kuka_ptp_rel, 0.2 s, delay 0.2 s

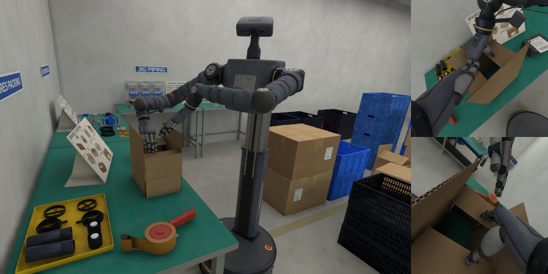R joints 28 52 -30 93 86 -71 -52, 503 -286 212, 0 0 -100, 36 93 0, 96, tips 14 -11 123, 21 105 124, 4 105 126, -12 107 122, -28 104 102. L joints 78 5 -90 99 62 -69 65, 416 -157 300, -28 -5 -96, -79 58 20, 30, tips 56 -104 74, 27 -144 96, 4 -153 102, -18 -145 98, -40 -123 85. Torso joints 869. Base. Camera 1210 601 625, -76 -58 -30, -62 78 5

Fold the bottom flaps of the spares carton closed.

R: PTP_REL {A1 -0.06, A2 0.05, A3 0.04, A4 0.03, A5 0.05, A6 0.03, A7 -0.04}
L: PTP_REL {A1 -4.05, A2 -0.87, A3 -6.89, A4 6.76, A5 -21.54, A6 -8.28, A7 10.12}
L: GRIP(29.6)
